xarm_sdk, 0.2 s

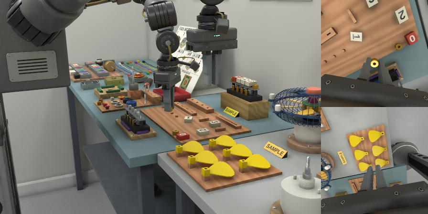R 450 -351 1073, 0 0 -100, -100 -7 0, 8. L 442 -48 926, 0 0 -100, -63 -78 0, 19. Base. Camera 69 -1175 1274, 28 92 -28, 95 -30 -3
right.set_servo_cartesian([450.0, -350.6, 1073.2, -180.0, 0.1, -86.0])
right.set_gripper_position(63)
left.set_servo_cartesian([441.8, -47.6, 926.1, -179.9, -0.2, -38.8])
left.set_gripper_position(146)
base.move(0.0, 0.0, 0.0)

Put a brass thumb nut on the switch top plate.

right.set_servo_cartesian([450.0, -350.5, 1073.3, -180.0, 0.1, -86.0])
right.set_gripper_position(70)
left.set_servo_cartesian([430.5, -37.1, 953.2, -180.2, 0.1, -23.6])
left.set_gripper_position(3)
